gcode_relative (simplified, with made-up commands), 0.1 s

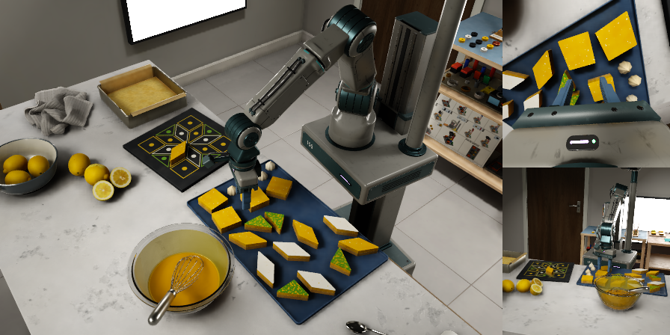R 547 149 75, 0 0 -100, -21 -98 0, 50. Base. Camera 975 954 1004, -36 -65 -67, -87 49 1

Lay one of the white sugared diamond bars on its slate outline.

G91 G1 X-4.3 Y24.2 Z-0.1 A-0.2 B-0.3 C-2.4 S50.3
